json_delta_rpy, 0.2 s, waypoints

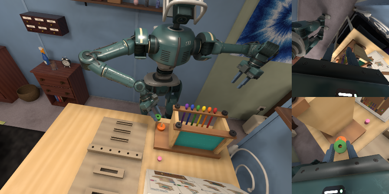R 408 -126 111, 48 50 -72, 72 -69 0, 36. L 334 324 295, 2 -20 -98, 99 11 -1, 39. Base. Camera 869 -304 719, -71 15 -69, 12 99 9

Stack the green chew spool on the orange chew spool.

{"right": {"position": {"x": 12.5, "y": 12.4, "z": -2.1}, "grip": 0.00}, "left": {"position": {"x": 0.3, "y": 0.2, "z": -0.2}}}
